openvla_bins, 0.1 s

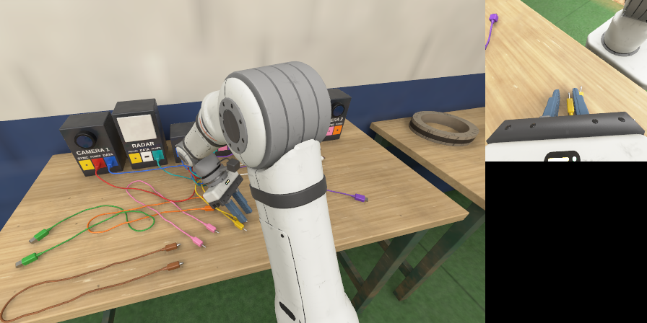R 5 145 636, 58 78 23, -44 53 -72, 25. Base. Head -12 38. Camera 530, 0 -79 -61

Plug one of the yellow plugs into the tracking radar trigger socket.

127 127 128 128 128 128 57 128 128 128 128 128
